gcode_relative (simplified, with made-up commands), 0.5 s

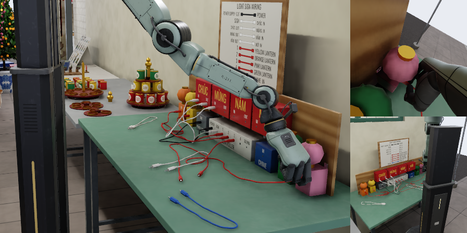R 685 -280 38, 8 26 -96, 43 -88 -20, 0, tips 20 48 127, 24 71 130, 8 54 76, -13 52 68. Base. Camera 314 -1598 546, 1 97 -23, 100 -1 2

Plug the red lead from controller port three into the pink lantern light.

G91 G1 X7.0 Y3.2 Z0.1
M100 (base) -0.1 0.0 0.0
